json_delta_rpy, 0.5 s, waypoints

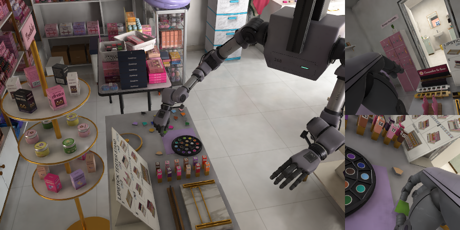R 385 -509 39, 1 -1 -100, 98 21 1, 11, tips 15 27 108, 22 62 110, 5 44 64, -12 41 57, -27 39 52. L 570 188 312, 43 -34 -84, -86 13 -49, 96, tips 15 12 123, 26 -105 124, 5 -106 125, -16 -106 122, -40 -102 103. Base. Camera 1382 336 1102, -64 -50 -58, -62 79 0

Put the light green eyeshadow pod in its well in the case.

{"right": {"position": {"x": -63.8, "y": 89.9, "z": -9.7}, "rotation": {"roll": 0.3, "pitch": 0.0, "yaw": 25.4}, "grip": 0.00, "thumb": {"thumb_x": 1.2, "thumb_y": 5.7, "thumb_z": -1.9}, "index": {"index_x": 0.0, "index_y": -6.0, "index_z": -3.0}, "middle": {"middle_x": 0.0, "middle_y": 1.0, "middle_z": -1.6}, "ring": {"ring_x": -0.1, "ring_y": 1.7, "ring_z": -1.5}, "little": {"little_x": -0.1, "little_y": 1.6, "little_z": -1.6}}, "left": {"position": {"x": 0.3, "y": 0.2, "z": 0.2}, "rotation": {"roll": 0.1, "pitch": 0.0, "yaw": 0.1}}, "base": {"forward": 0.1, "left": 0.1, "turn_left": 0.0}}
